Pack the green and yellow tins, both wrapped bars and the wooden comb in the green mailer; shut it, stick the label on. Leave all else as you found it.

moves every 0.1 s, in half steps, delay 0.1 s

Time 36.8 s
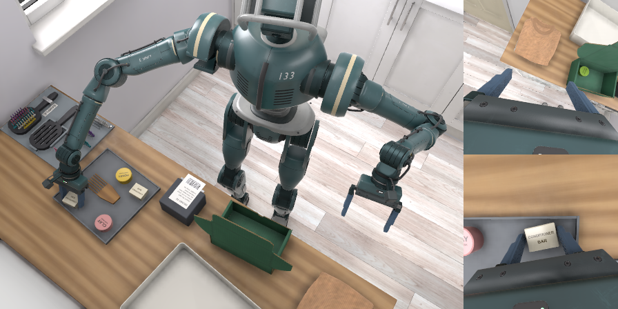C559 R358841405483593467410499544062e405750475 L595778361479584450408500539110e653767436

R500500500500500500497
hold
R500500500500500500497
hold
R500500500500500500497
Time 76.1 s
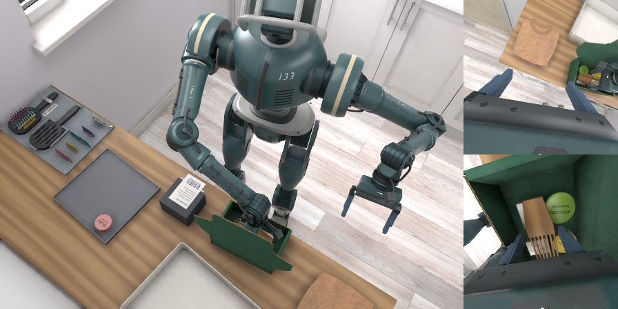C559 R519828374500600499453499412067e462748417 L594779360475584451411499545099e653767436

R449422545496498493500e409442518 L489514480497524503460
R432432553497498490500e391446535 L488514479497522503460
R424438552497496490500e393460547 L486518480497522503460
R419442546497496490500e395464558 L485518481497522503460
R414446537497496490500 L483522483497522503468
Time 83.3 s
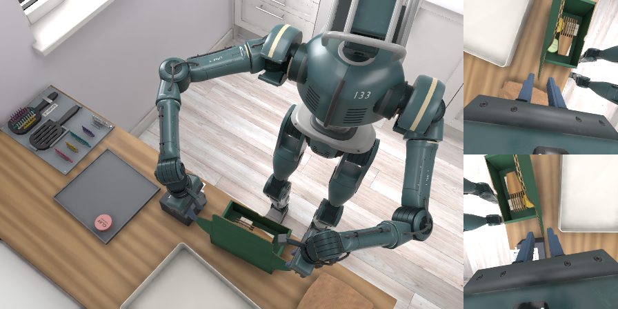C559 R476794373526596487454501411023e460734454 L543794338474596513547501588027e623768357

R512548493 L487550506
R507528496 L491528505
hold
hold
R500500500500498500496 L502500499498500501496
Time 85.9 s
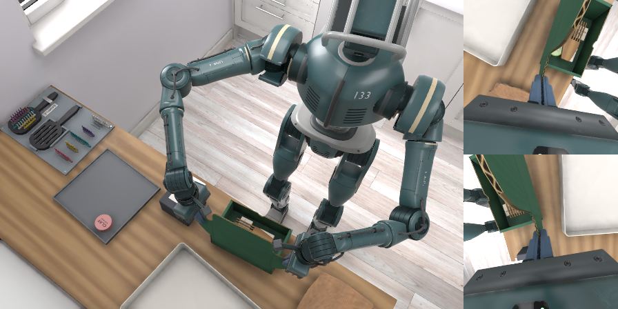C559 R479803373524596483440501420003e459735456 L542803341472596509531500595002e625773360

R509500511502538499500 L502500512500462503500
R510498510503538500500 L500500513500462503500
R510498510503538500500 L500500513500464503500
R512500508502538499500e496488511 L500500513498464501500
R512502508500538500500 L497500513498462501500
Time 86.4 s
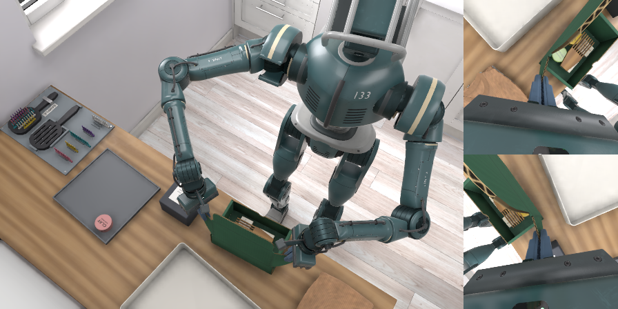C559 R481803376516596476416500445003e458734461 L543803344470595498497501600002e626777363

R512500508500538500500 L497500513500462503500
R514500507502538499500 L497500513500464503500
R512500505500538500500 L496500514500464503500
R514500504500538500500 L496500514497462503500
R514500504500538500500 L496502514497462503500
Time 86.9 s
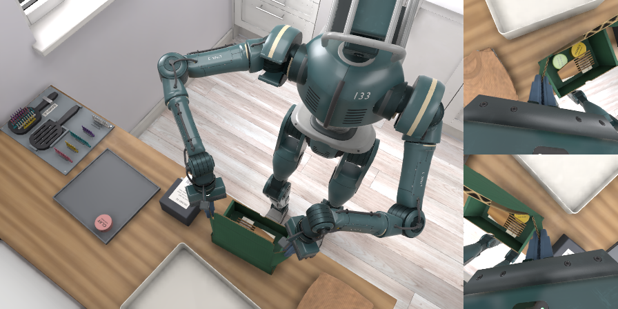C559 R485803377506595470403499477003e457733462 L542803348472595487463502593002e624781366

R515500506500538500500 L495502512498464504500
R515500503497538500500 L495502512497464505500
R515502503497538500500 L495502512495464504500
R515502503497538500500e504496483 L492502512497462505500
R515502503494538499500 L492502512497462505500
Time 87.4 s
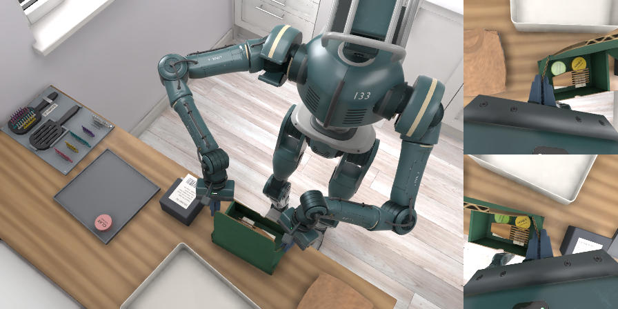C559 R488803378494594467401498513003e458733460 L541804351476594476433502574002e620785370

R516502500494538499500 L492502512495464507500
R517502502494538499500 L492504512497464505500
R516502500492536499500 L492504512495464507500
R516504500492536499500 L493504511495464507500
R516502500492538499500 L490504510496464508500
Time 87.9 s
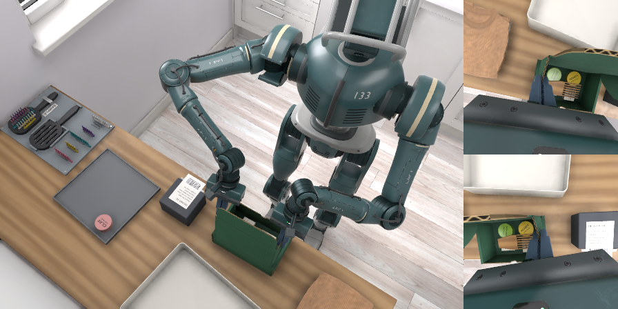C559 R492804378482592465411500546003e459735455 L538804354482592464412501547002e614788375

R514504501489534499500 L492504509495466509500
R512508505483520504500 L499508514486480511500
R510512512476508509500e499512506 L506512516479494512500
R511516520473500512500e496518517 L510516518473500514500
R509520521473496514500 L510518518472502513500
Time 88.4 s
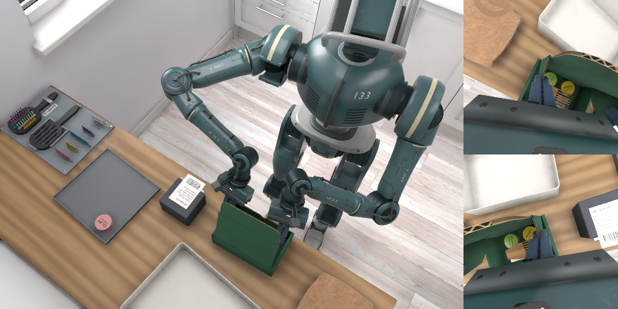C559 R496806380470584456422505563003e460739454 L538806358480584450404495529002e617793380

R509524521471496516500 L510522518469502513500
R510526518469496515500 L510524515467504514500
R510528518469494515500 L511528514465504514500e548512507
R508530516470494517500 L510530512466504512500
R507532515473494517500e513546503 L509530511468504511500
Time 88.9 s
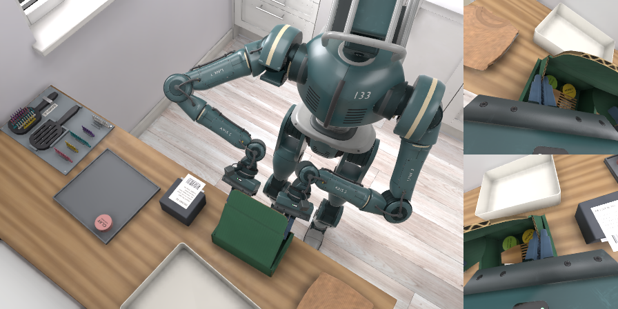C559 R498812385459562433419508558003e461752458 L541813363468561428407491535002e630797383

R506532513473492517500e513542503 L508530509468504508500
R505532512474492516500e513540503 L507528505469504507500
R505528509480494514500 L505526503474504506500
R505520506489496506500 L503518500484502503500
R503510503497496500500
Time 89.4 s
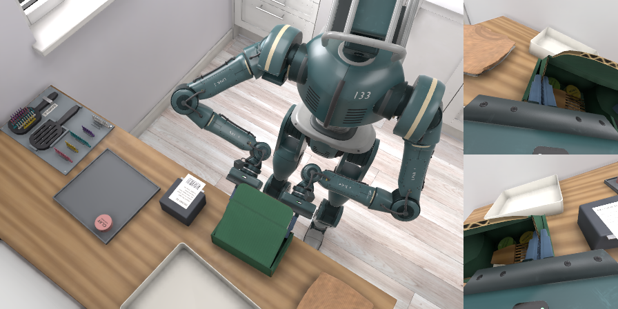C559 R499819388453535419415507553003e465762457 L543820366458536416409492542002e636799386

hold
hold
R503506500503496497513
hold
R501504502
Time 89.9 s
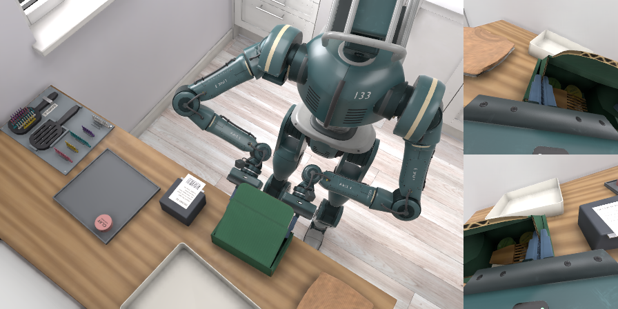C559 R499819388453535419415507552009e465762457 L543820366458535416410493542002e636799386

hold
R501498504
R517486530503498497500e495504522
R527476555505494496500e490504547
R515482547511486491500e478482565
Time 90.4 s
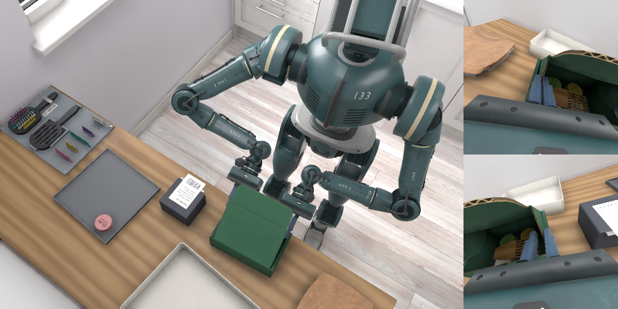C559 R501818393456538419414508550016e463762463 L543820365459536416409493542002e636799385

R496494527517478489500e470458577 L500500500
R483498511520472486500e470438579
R481498508520472483500
R478498508520472483500
R475498508520472483500e494446578
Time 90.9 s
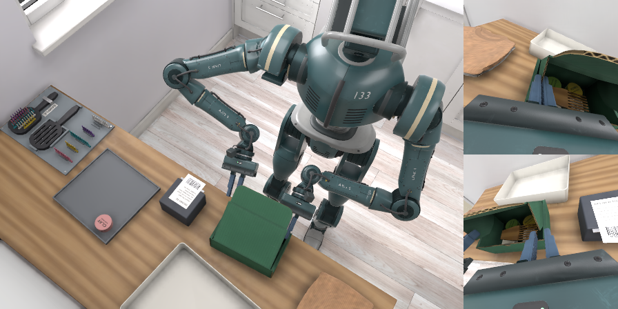C559 R499816399480555419406512532016e457747483 L543820365459536416409494541002e636799386

R474496506520472483500e499452571
R474494506520472483500e505462556
R475492505519474485500e503464539
R477488501515478487500e501466520
R479488499514482489500
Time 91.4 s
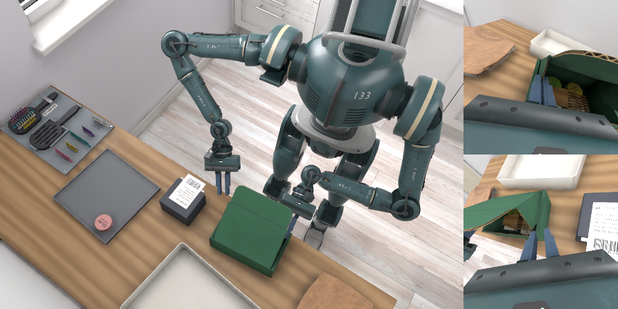C559 R492814401507569428403522511016e457736496 L543820365459536416409494541002e636799386

R483488498512484490500
R486490499511486494500
R485488497509488495500e499466483
R483488496509490495500e500480490
R485484491511488494540e500488490
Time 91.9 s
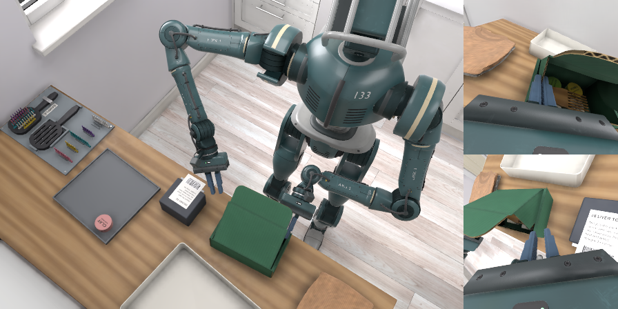C559 R488811400522575437404528501016e457727493 L543820365459536416409494541002e636799386

R490478488511484491540e499488486
R495472481512482490540e498500481
R504468473514480489540e496504470
R523462455517478486540e494506440
R544460438519476485540e496500410
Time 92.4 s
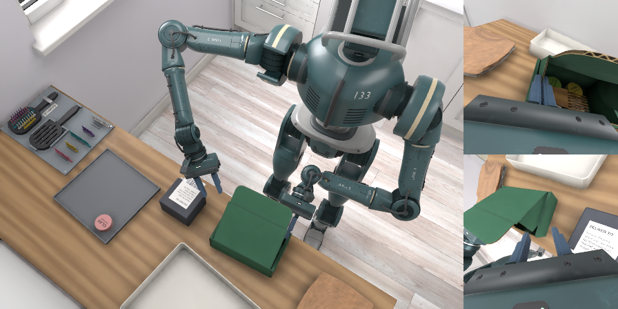C559 R486805396536578449407536491048e456727489 L543820365459536416409494541002e636799386

R564472427517476486539e502494392
R573486422514480489500e511496382
R573500422511484491500e521502381
R573512425509486492500
R573524425509486492500
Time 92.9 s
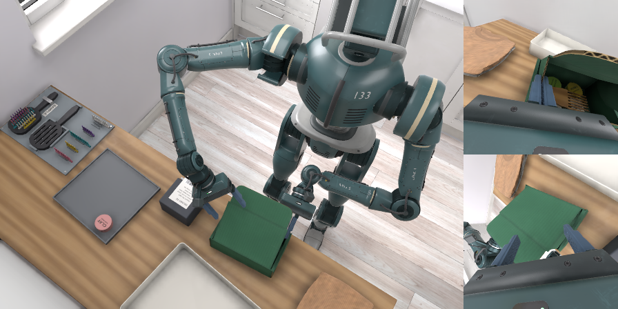C559 R504799374554579471416550478096e460727455 L543820365459536416409494541002e636799386

R568534426511486491500
R561544426512484490500e560550394
R555548434514480489500e572558399
R542548447514478489500e576572416
R531544459514480489500e582576430
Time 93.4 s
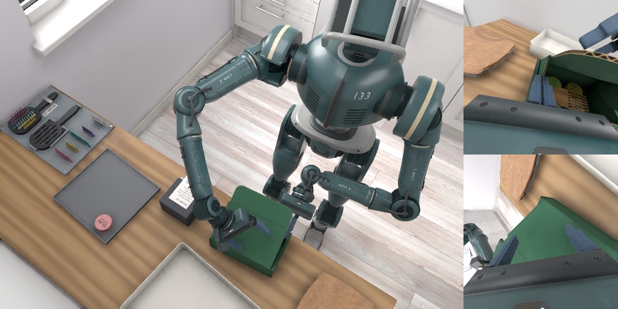C559 R521809355565575491426561472096e477742427 L543820365459536416409494541002e636799386

R517532476511488494500e563552453
R505512491504496499500
R496502498500500500500
R497500500
hold
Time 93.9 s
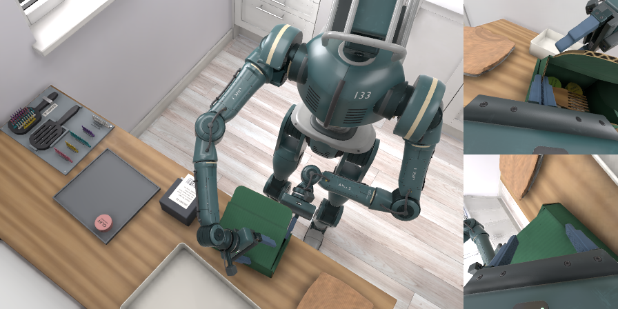C559 R524815351569572501431566470096e485749421 L543820365459536416409494541002e636799386

hold
R497512500500496503500
R496526498498490504500
R499530498498490504500
R500526500498494504500 L500498500498500501514
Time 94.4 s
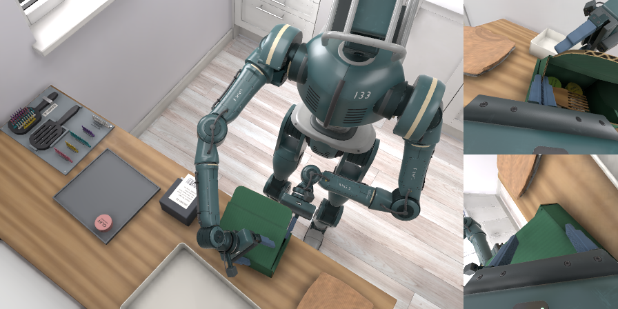C559 R523818351568574503431564466096e489752419 L543820365460537416409494541002e636799386

R498514501
hold
hold
hold
L511492522501500502500
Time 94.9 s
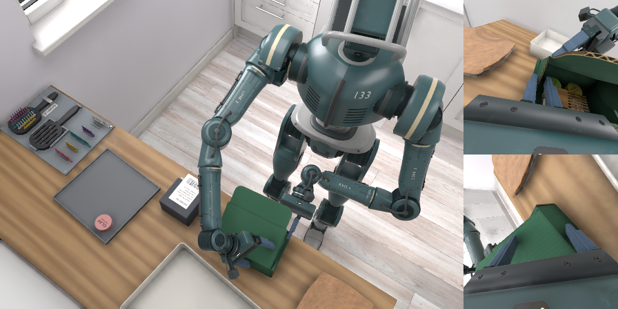C559 R524820351567574504432564465096e489753419 L543820365459536416409494541016e636799386

L525480552504500502500
L525480555515502503500
L514490533528504506500e516502500
R500504500 L504498517535504508500e515496493
L500500513536504506500
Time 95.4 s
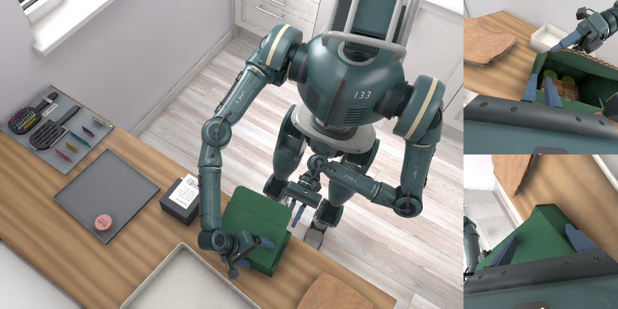C559 R523820351567574504431564465096e489753419 L547816375456546423410484541016e640800388

L500500516536506506500
L501496514536506506500
L501494514538504508500
L500494516536504506500
L501494517535506508500
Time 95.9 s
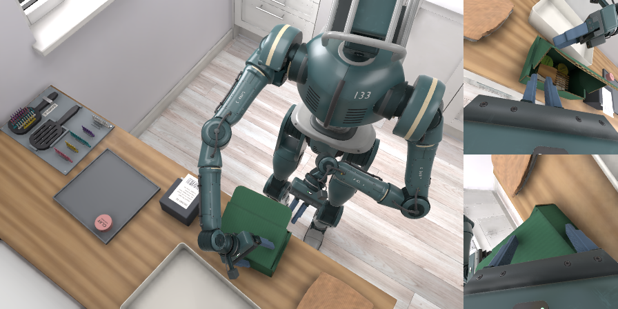C559 R523821351567574504431564465096e489753419 L548816379450567444413465536016e644799387

L500492516535506508496e515492487
L501492514536504506500e514490486
L500490516536504506497
L498488517538506508497
L500488516538506508500
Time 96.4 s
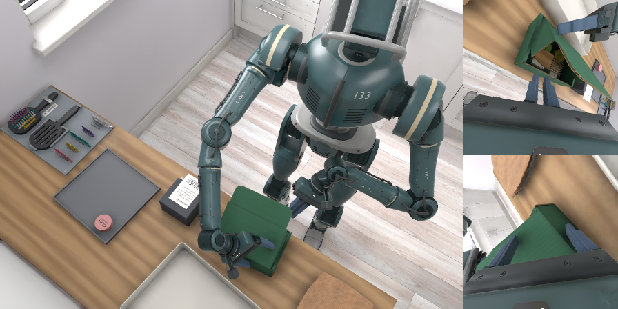C559 R523821351567574504431564465096e489753419 L548813383444577471418449525008e648797385

L500486516536506506497
L500484516536506506500
L500484516536504506500
L499484514536504506500
L499482514535506508500
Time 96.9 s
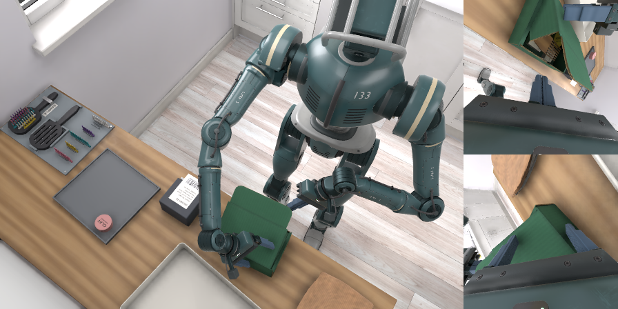C559 R523821351567574504431564465096e489753419 L548809387438578501422438509000e651795384

L499478514535506508500
L499478514536506506500
L499476511538504508500
L498476510538504508500
L496474508536506506500
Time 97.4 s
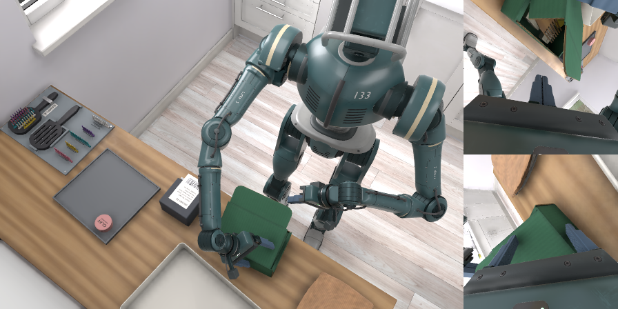C559 R523821351567574504431564465096e489753419 L547803391433568529427433490000e652795383

L494472505536506506500
L494470502535506508500
L493472501538506508500
L489472496536504506500
L487474490535504508500
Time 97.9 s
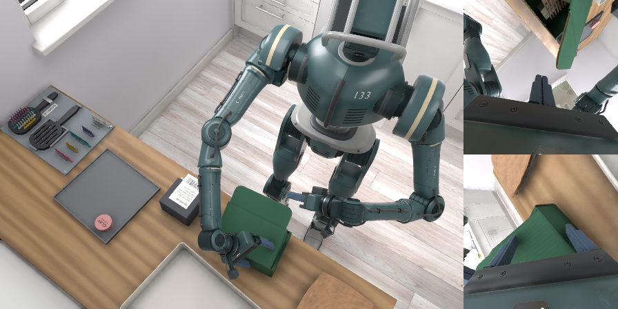C559 R523821351567574504431564465096e489753419 L546795391431550553430435470000e649796383

L485476489535506508500
L484478484536506506500
L483480483536504506500
L486488486525502505500
L493496495
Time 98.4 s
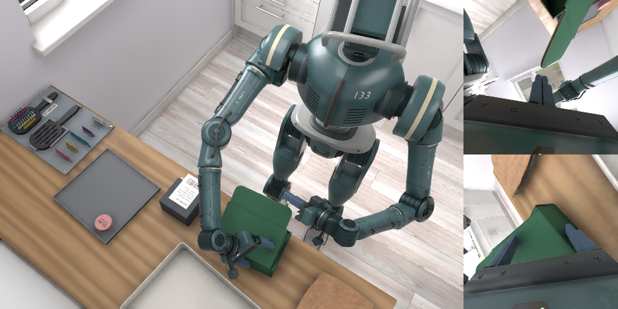C559 R523821351567574504431564465096e489753419 L541789388431525568432444453000e641797384

hold
L500500500500500500500
hold
hold
L502510499
L502524499
